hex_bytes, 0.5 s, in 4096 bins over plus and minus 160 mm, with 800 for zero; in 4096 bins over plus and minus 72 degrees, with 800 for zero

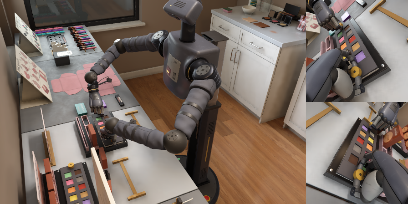R -298 981 1306, 0 100 0, 35 0 -94, 9, tips 15 30 106, 19 64 106, 7 44 68, -10 40 60, -21 40 55. L -197 980 1069, 0 100 0, 39 0 -92, 9, tips 18 -31 106, 21 -65 107, 7 -44 69, -10 -40 61, -21 -39 55. Base. Camera 1019, 1 56 83, 100 -1 0

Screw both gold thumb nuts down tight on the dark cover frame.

7F77FB7FD7FF809885FFF8008008008008008008008017C68018067EC7FB8127E17FF7FC7FB8007FC880FFF80080080080F8017F48007FF7C78037F27D97F47F57E5800800800
